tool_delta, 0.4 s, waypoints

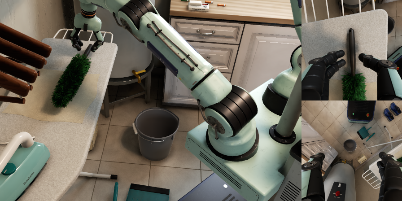R 180 556 1349, 0 100 0, -76 0 -65, 152, tips 0 -92 177, 15 90 178, -15 90 178. L -255 813 1277, -15 98 16, 98 17 -10, 39, tips 0 31 177, 15 -30 178, -15 -30 178. Camera 1752, 3 66 75, 100 -4 0

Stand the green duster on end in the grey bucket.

R500500500 L499501530501499500482t500490500i500509500m500509500
